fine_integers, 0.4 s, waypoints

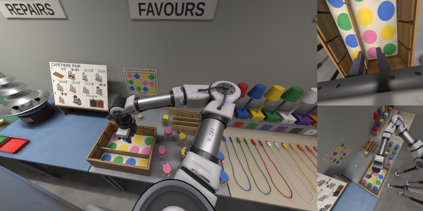R 487 259 911, 1 0 -100, 98 17 1, 28. Base. Camera 249 26 1413, 70 23 -67, 31 -95 0
48665,25945,91069,20167,24024,50,2850,0,0,0

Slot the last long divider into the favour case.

62537,16172,90740,20068,23869,290,3450,-12,4,0
